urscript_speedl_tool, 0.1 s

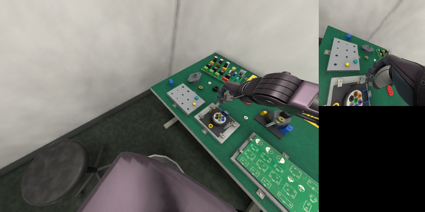R 257 359 262, 1 100 2, 6 -2 100, 3, tips 13 30 104, 20 43 105, 5 49 105, -8 35 50, -18 34 45. Base. Camera 1254, 0 84 54, 100 0 0

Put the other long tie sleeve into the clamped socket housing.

speedl(in_tool([-0.004, 0.000, 0.027, -0.07, 0.05, 0.00]), a=5)
rq_move(255)
set_thumb([0.000, 0.000, 0.000])
set_index([0.000, 0.000, 0.000])
set_middle([0.000, 0.000, 0.000])
set_ring([0.000, 0.000, 0.000])
set_little([0.000, 0.000, 0.000])
set_base([0.000, 0.000, 0.00])
